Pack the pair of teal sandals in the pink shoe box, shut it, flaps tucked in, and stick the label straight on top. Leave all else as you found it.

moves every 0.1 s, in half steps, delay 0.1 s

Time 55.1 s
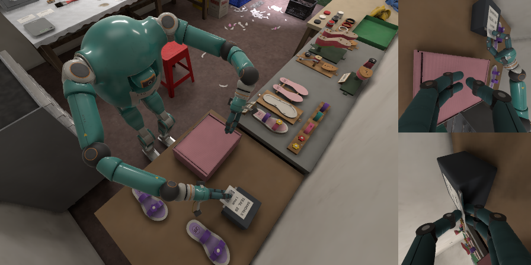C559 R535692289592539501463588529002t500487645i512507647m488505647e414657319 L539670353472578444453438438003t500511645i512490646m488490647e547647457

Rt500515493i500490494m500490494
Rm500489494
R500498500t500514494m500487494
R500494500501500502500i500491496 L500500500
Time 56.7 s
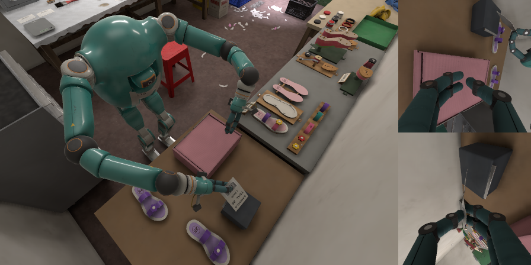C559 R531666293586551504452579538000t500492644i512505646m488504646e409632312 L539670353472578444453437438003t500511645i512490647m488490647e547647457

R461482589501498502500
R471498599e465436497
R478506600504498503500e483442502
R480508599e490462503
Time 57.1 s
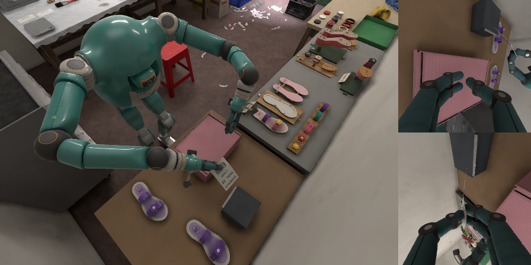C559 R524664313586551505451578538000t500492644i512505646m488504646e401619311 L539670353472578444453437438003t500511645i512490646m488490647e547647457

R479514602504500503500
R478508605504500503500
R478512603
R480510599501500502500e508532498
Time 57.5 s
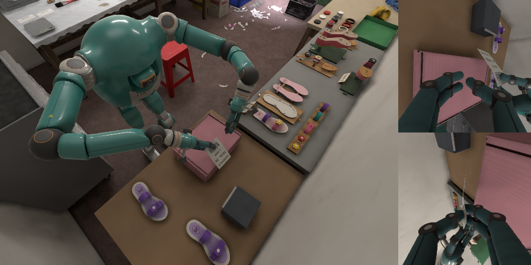C559 R519667336585552506450577540000t500492644i512505646m488504646e399623311 L539670353472578444453438438003t500511645i512490646m488490647e547647457

R480518581502500504500
R481526561504498504500
R482534540505498506500
R483538524506500508500
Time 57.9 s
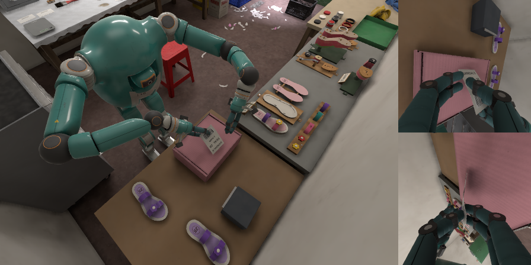C559 R515672350583555507447574541000t500492644i512505646m488504646e401629311 L539670353472578444453438438003t500511645i512490646m488490647e547647457

R487536513510500511500
R491530509514500515500
R497524504515500521500e517470503
R500520500516498523500
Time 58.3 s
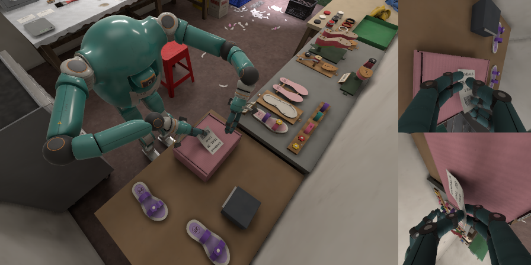C559 R513679352576563512440564548000t500492644i512505646m488504646e403628311 L539670353472578444453438438003t500511645i512490646m488490647e547647457

R500514500513500518500
R500510500511500513500
hold
hold
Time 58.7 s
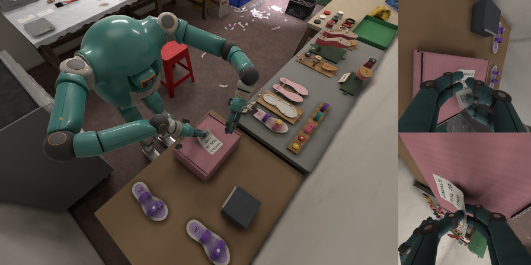C559 R513682352570569518434553552000t500492644i512505646m488504646e406624312 L539670353472578444453438438003t500511645i512490647m488490647e547647457

R500500500501500502500
hold
hold
R499502498500498500500 L492504493500498500500
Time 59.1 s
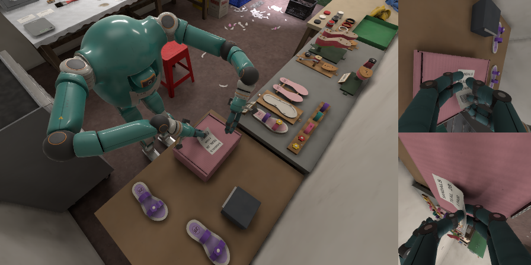C559 R513682352569570518433553553000t500492644i512505646m488504646e406624312 L539670353472578444453438438003t500511645i512490647m488490647e547647457

R498502496500496500500 L483508484
R496500496500494500500 L471514470500498500500
R495498494499492498500 L459520458500496500500
R496500493499492498500 L455526455
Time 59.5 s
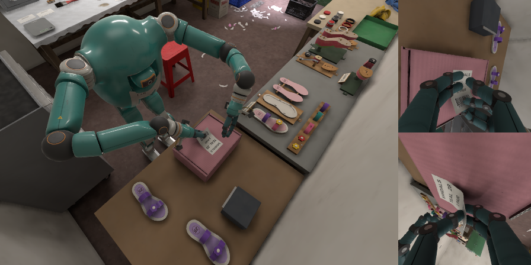C559 R512682352569570521431553549000t500492644i512505646m488504646e405623312 L533673347473578443454438437003t500511645i512490646m488490647e545649452

R498500496500494500500 L456530457500498500500
R499500498 L465534466500498500500
L472536476
R500500500 L482532487
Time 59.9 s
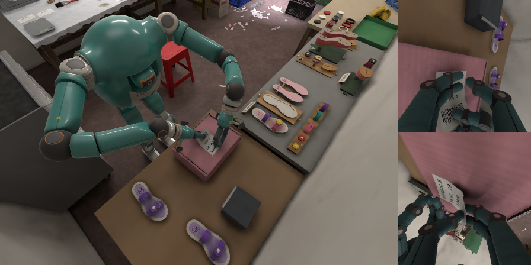C559 R512682351568570523430553548000t500492644i512505646m488504646e404623311 L525680339473578443455438436003t500511645i512490646m488490647e542652446

L492528493
L496524497
L499520498
Rt500509496m500488494 L500518500
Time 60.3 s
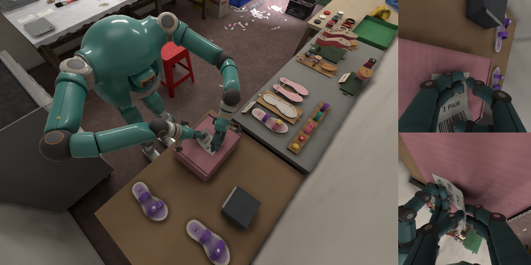C559 R512682351568570523430553547000t500492644i512504646m488504646e404623312 L524684338474577443455437436001t500511645i512491646m488493646e541654446

L500518500
Li500497501m500495502
Lm500493502
Li500495502m500492503
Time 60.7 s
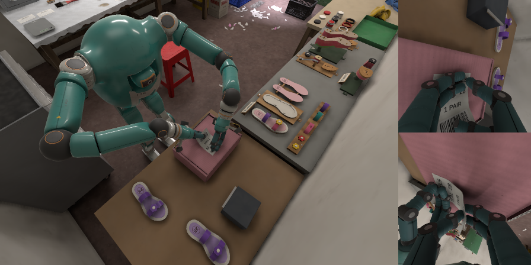C559 R511682351568570523430553547000t500492644i512504646m488504646e404623312 L524684338474578443455438436000t500511645i512493646m488495645e541654446

Lm500491503
Rt500507497i500493496m500491495 Li500494502m500490503
Rt500502499i500498499m500497499 Li500494502m500490503
Rt500499500i500501500m500501500 Li500493502m500489504
Rt500498500i500502500m500502500 Lm500489504
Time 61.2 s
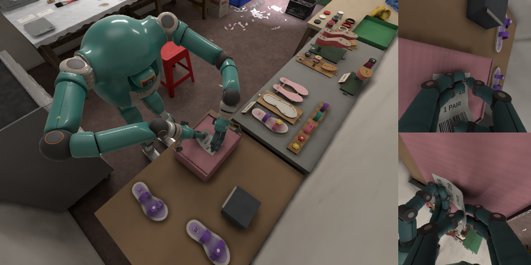C559 R511682351568570523430553547000t500491644i512505646m488505646e404623311 L524684338474578443455438436001t500511645i512492646m488493645e541654445

Rt500497500i500503500m500504500 Li500493502m500488504
Rt500496500i500504500m500504500
Rt500493501i500508501m500511500 Li500493502m500488504
Rt500495501i500508501m500511500 Lm500487504
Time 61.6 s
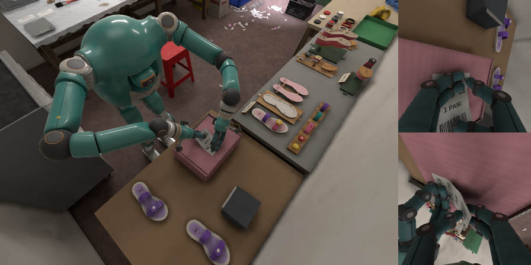C559 R511682351568570523430553548006t500486644i512510646m488510646e404623311 L524684338474578443455438436002t500511645i512491646m488493646e541654445

Rm500511500
Rm500508500 Li500493502m500486504
Rm500507500
R494498505m500505500 Li500493503m500486504
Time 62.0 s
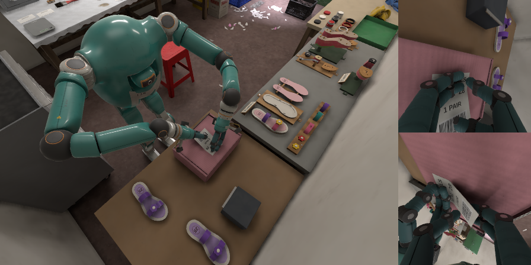C559 R512682351568570523430553548016t500484645i512515647m488518646e404623312 L523684338474577443455437436002t500511645i512491646m488492646e541654445

R489498510 Li500493503m500485504
R481498516e490492498
R476498519m500503501e488492499 Lm500485504
R477498521 Li500492502m500484504
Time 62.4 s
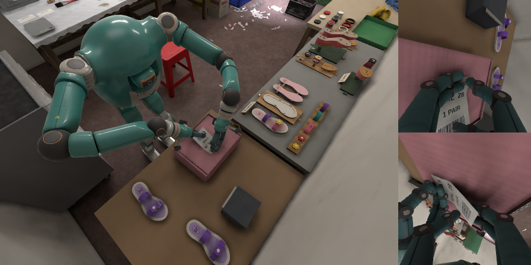C559 R509682353568570523430553548016t500483645i512515647m488518646e403622311 L523684338473577442455437436002t500511645i512490647m488492646e541654445

R479498520m500502501
R482500518m500501501
R487500513 Lm500483505
R490498512m500503501
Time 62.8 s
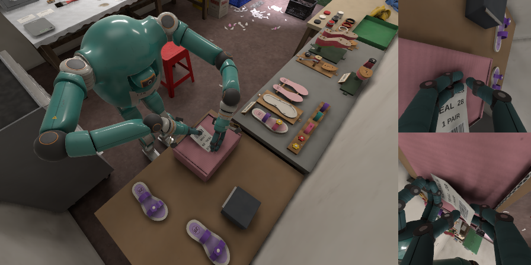C559 R505682357568569523430553548016t500483645i512516647m488518647e401623311 L523684338473577442455437436003t500511645i512490647m488491646e541654445

Rm500499500
Li500494502m500483505
Rm500498499
hold
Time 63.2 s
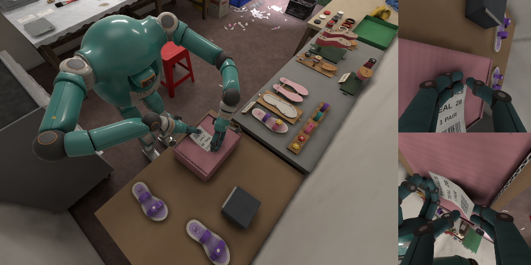C559 R505681357568569523430553548016t500483645i512516647m488517647e400623311 L523684338473577442455437437003t500511645i512489647m488491646e541654445

hold
R503502496 Lm500482505
hold
Li500495502
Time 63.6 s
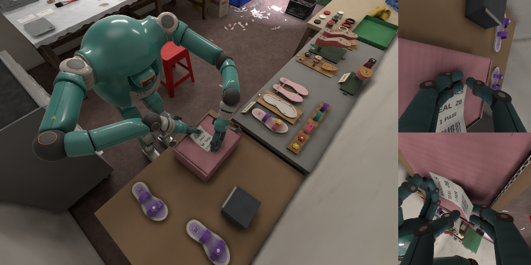C559 R505681357568569523430553548015t500483645i512516647m488516646e400623311 L523684338473577442455437437003t500511645i512489647m488491646e541654445

R502502499
hold
Lm500481505
hold
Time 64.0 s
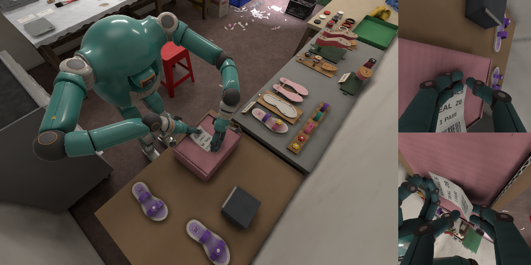C559 R505681357568569523430553548015t500483645i512516647m488516646e400623311 L523684338473577442455437437003t500511645i512489647m488491646e541654445

hold
Li500496502
hold
L504518503
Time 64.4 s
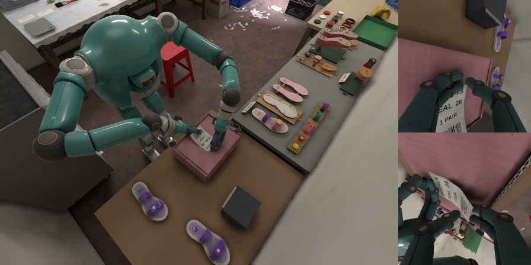C559 R505681357568569523430553548015t500483645i512516647m488516646e400623311 L523684338473577442455437437003t500511645i512489647m488491646e541654445

L504512503m500480506
L501504506
L497494513
R502500499 L489492519i500499500
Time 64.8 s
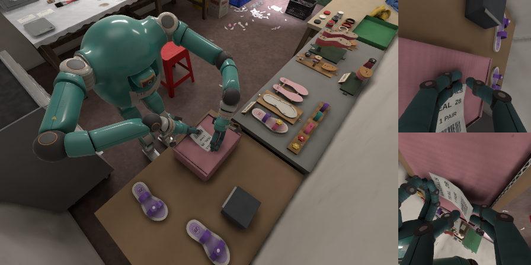C559 R505682357568569523430553548015t500483645i512516647m488516646e400623311 L523682339473577443455437436008t500511645i512486648m488486649e541654446

L482498522i500503499m500486503
L481510521i500504498m500491501
L485520514m500494500
L489528510m500496500
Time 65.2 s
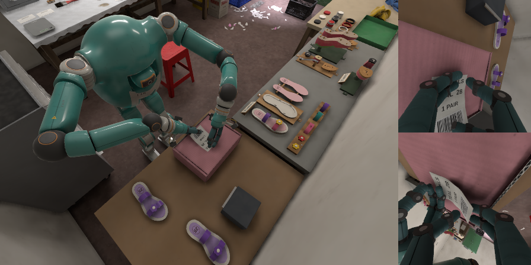C559 R505681357568569523430553548015t500483645i512516647m488516646e400623311 L520682343474577442455437436007t500511645i512489647m488484649e542655449

L494530505m500495501
L495526503m500493503
hold
L496522500
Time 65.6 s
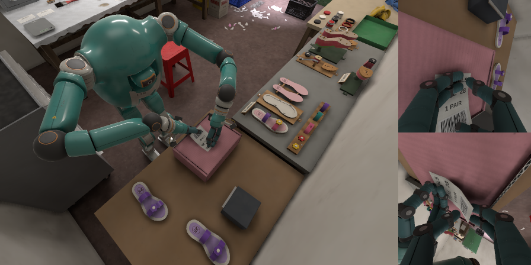C559 R505681357568569523430553548015t500483645i512516647m488516646e400623311 L519684343474577442455437436002t500511645i512491646m488492646e542655450

L496520500
R498502501
R495500503 Lm500487505
R490500507 Lm500486505
R486500512 Li500498501
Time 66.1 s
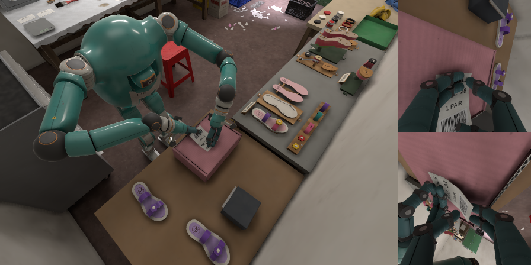C559 R504681358568569523430553548015t500483645i512516647m488516646e400623311 L519684344474578443455438436002t500511645i512491646m488492646e542655450

R482500513 Lm500485505
R482498513
R486500512 Li500498501m500484505
R490500507
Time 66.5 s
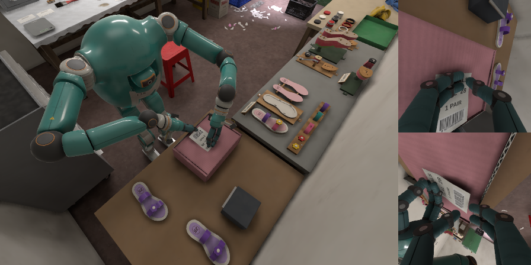C559 R500681361568569523430553548015t500483645i512516647m488516646e398624311 L519684344474577443455437436002t500511645i512491646m488492646e542655450

R495500503
R498500501 Li500497501m500483505
hold
hold
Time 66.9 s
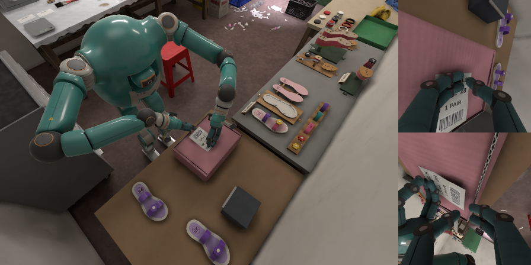C559 R499681362568569523430553548015t500483645i512516647m488516646e397624310 L519684344474577442455437436002t500511645i512491646m488492646e542656450

R497498495495494498500e496486500 L495512498m500482505
R494494487488486495500 L492504502
R487488478479478488500 L486492507m500482505
R481484471470470484500 L482482513i500501500
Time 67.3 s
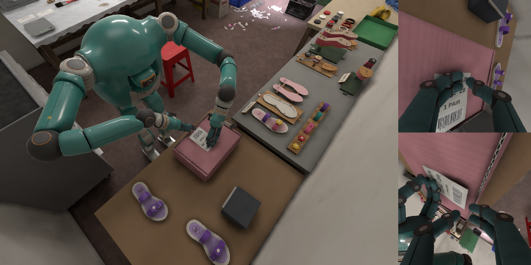C559 R498680360569569524428558539015t500483645i512516647m488516646e394621310 L518683344473577443455437436005t500511645i512488647m488488647e542655450

R478482469465464484500 L477486521m500488503
R479480466464460482500 L473498527m500495501
R478480464463460480500 L476516523m500501499
R476480461464462482500t500498500i500502500m500501500 L485526514m500504499
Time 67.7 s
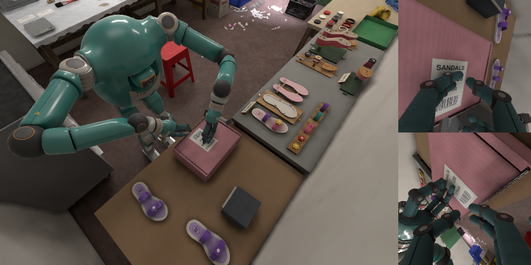C559 R493676353571566526431573502015t500483645i512516647m488516646e385614311 L513681348474577442455437436010t500511645i512490647m488477650e543656454

R473478451470468484500 L492528506m500503499
R468472440474474488500t500496500i500504500m500503500 L495526503m500500501
R462468428480478492500m500503500 L496522500m500497501
R457464419485482492500t500497500i500504500m500504500 Lm500495502
